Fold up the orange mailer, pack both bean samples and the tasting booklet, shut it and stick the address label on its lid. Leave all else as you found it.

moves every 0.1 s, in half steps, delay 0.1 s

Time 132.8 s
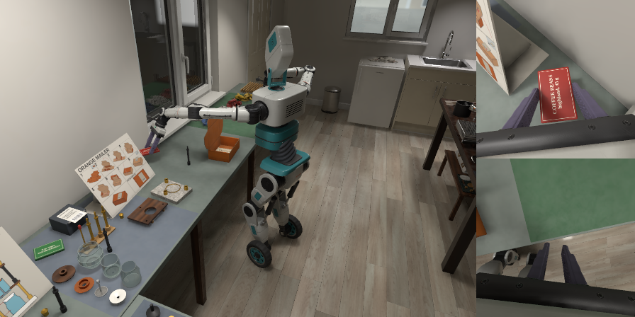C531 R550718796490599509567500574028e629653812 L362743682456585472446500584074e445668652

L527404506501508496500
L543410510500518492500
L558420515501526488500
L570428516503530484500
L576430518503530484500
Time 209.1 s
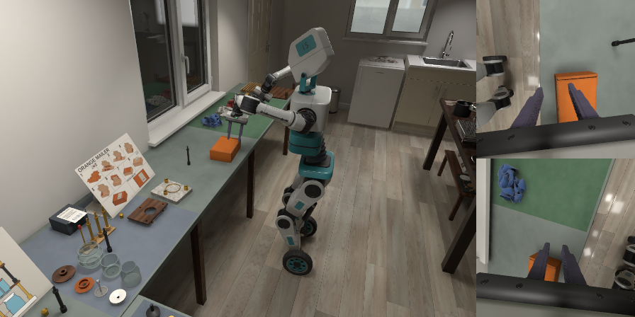C531 R528713767459591511587542476027e613644811 L497725682487599502403486518057e518639610

L501500498 B500500556
R500500500500498500500 B501500562
B501500566
R499500498 B500500570
B500500574
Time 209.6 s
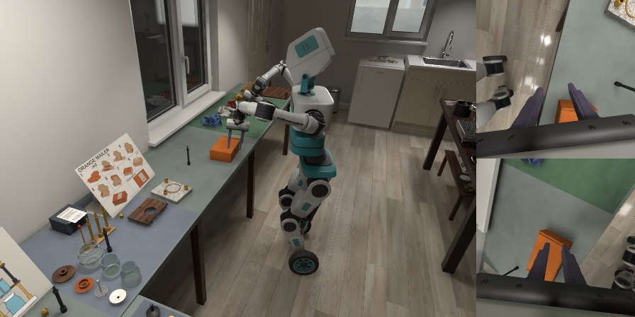C531 R509713744458591501591542497027e584644806 L499725653486599499401486495057e535639590

L501500498 B500500577
B501500580
B501500581
B501500581
B500500581
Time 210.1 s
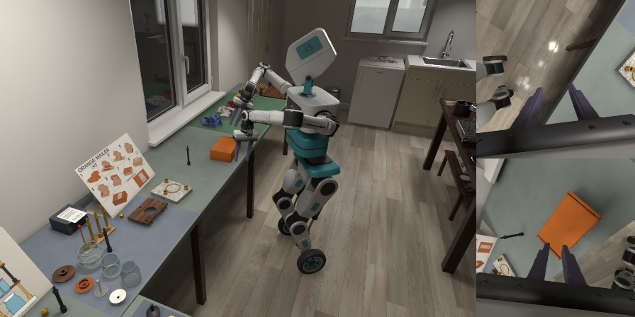C531 R494713708460591488587542525027e546644790 L511725618487599495407486466057e565639569

B500500581
B500500580
B501500577
B501500574
B500500570
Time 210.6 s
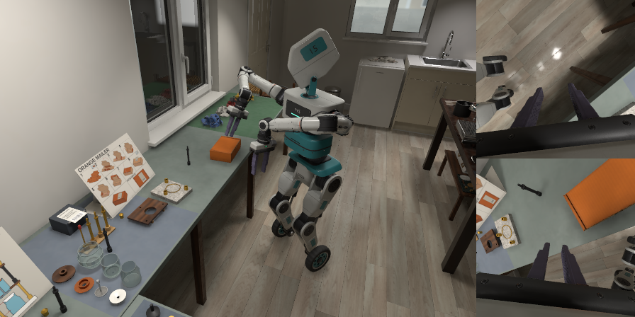C531 R490713669465591477576542550027e515644762 L534725589489599492422486439057e600639557

B500500566
B500500561
B501500556
B501500550
R499500502 L499500502 B500500544
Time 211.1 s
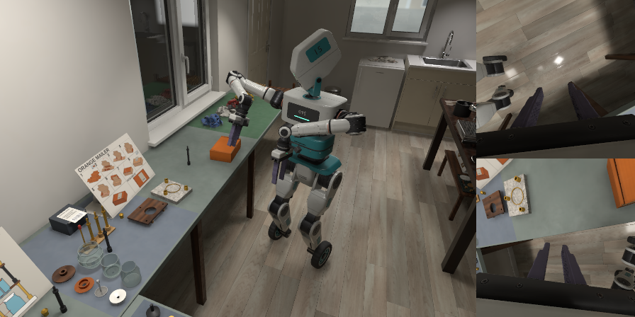C531 R496713636472591468560542568027e494644730 L558725570492599489440486421057e634639557

B500500537
L499500502 B500500529
B500500522
L498500499 B500500515
R499500502 L498500501 B500500507
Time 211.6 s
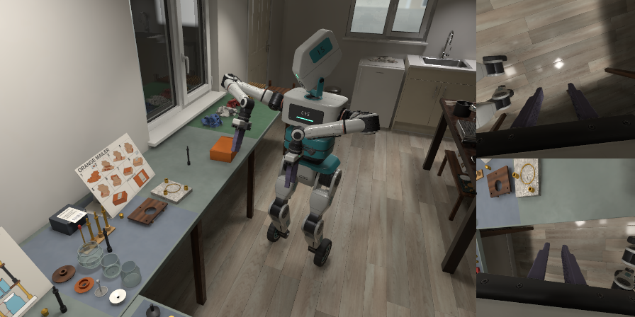C531 R501713624476591466553542574027e489644717 L570725564493599488448486415057e646639560

B503500502
B508500502
B515500504
B523500506
B531500507
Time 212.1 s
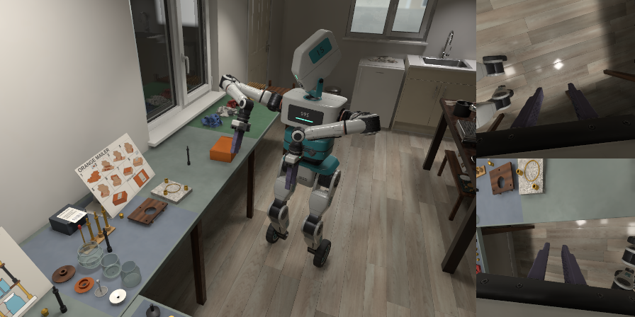C531 R498713619476591465552542574027e487644713 L568725560493599488449486415057e645639557

B537501509
B543501511
B548500513
B553500514
B558501514
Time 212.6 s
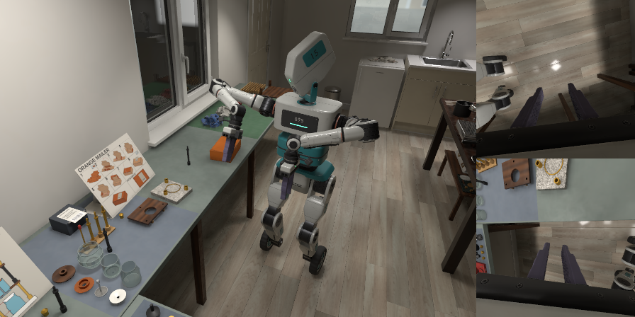C531 R488713595477591464549542576027e473644690 L560725539494599488453486413057e637639541

B562501515
B565501517
B567501518
B569501517
R500500500 B570501517
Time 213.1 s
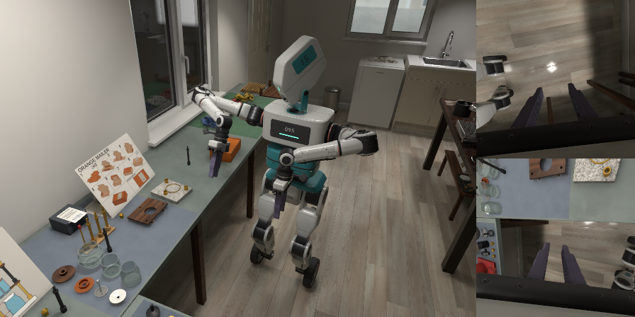C531 R472713553480591463544542579027e449644644 L547725503494599487459486410057e624639507

B570501518
B570502518
B568502518
B566501517
B563500516
